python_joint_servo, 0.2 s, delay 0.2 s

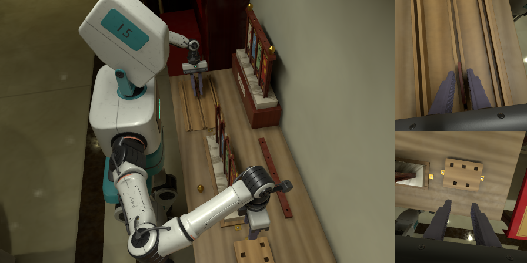R joints 129 75 -109 96 -78 108 18, 402 -450 1096, 0 0 -100, 6 -100 0, 40. L joints 92 94 -123 90 -61 62 -105, 310 476 801, 3 -43 -90, -100 -6 0, 25. Torso joints 375. Base. Camera 261 -856 2029, 1 65 -76, 99 -9 -6
right.servo_j([2.257, 1.308, -1.900, 1.676, -1.357, 1.886, 0.312])
right.gripper.move(0.040)
left.servo_j([1.599, 1.636, -2.141, 1.569, -1.057, 1.086, -1.832])
left.gripper.move(0.025)
torso.move(0.375)
base.move(0.000, 0.000, 0.000)

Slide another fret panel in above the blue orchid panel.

left.servo_j([1.598, 1.632, -2.142, 1.566, -1.055, 1.086, -1.832])
left.gripper.move(0.000)
